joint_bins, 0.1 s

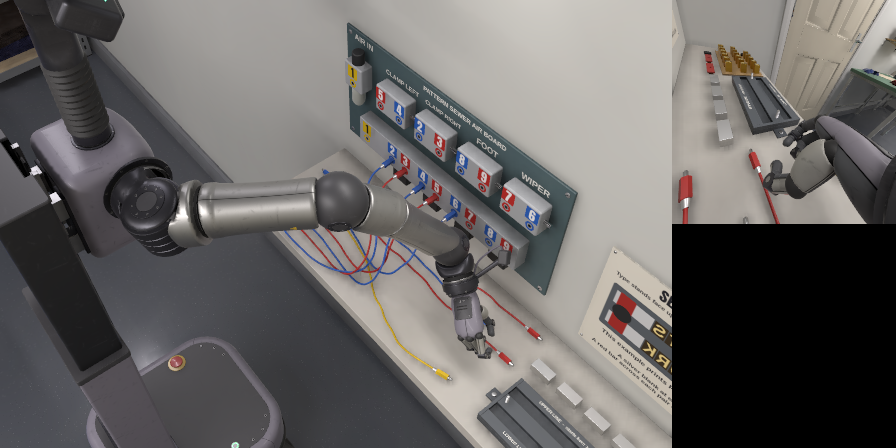R joints 106 39 8 68 93 60 -1, 475 -533 47, 33 -41 -85, -78 -63 1, 14, tips 14 21 90, 14 58 91, 5 36 62, -8 34 55. Torso joints 775. Base. Camera -143 -952 1269, 36 52 -77, 80 -60 -4

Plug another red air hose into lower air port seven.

126 127 129 126 129 128 128 45 128 128 128 128 128 128 128 128 128 128 128 128 128 128 128 128
